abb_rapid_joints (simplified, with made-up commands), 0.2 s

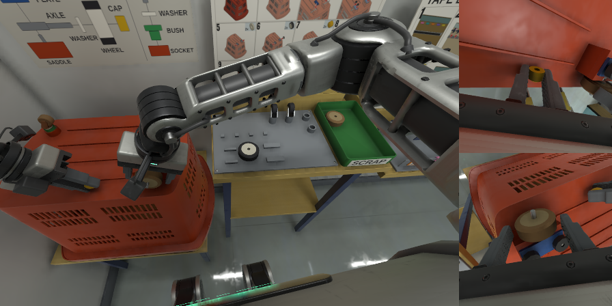R joints 86 9 -99 106 -110 60 -70, 355 118 868, 15 40 -91, 10 91 41, 72. L joints 77 78 -95 113 -77 57 -152, 376 265 840, 6 -45 -89, -1 -89 45, 20. Torso joints 371. Base. Head -11 53. Camera 112 -15 1235, 59 -11 -80, -19 -98 0
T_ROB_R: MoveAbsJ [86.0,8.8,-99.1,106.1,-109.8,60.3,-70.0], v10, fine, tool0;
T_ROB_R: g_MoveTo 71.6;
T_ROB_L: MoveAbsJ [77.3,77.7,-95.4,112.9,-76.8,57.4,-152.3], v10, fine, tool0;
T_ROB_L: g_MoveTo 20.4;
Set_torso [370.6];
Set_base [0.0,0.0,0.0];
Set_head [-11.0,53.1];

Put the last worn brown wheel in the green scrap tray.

T_ROB_R: MoveAbsJ [84.9,7.7,-99.9,104.4,-110.8,59.4,-70.3], v80, fine, tool0;
T_ROB_L: MoveAbsJ [76.8,77.5,-95.8,112.6,-77.1,56.6,-152.6], v20, fine, tool0;
T_ROB_L: g_MoveTo 0.0;
Set_base [0.1,0.0,0.0];
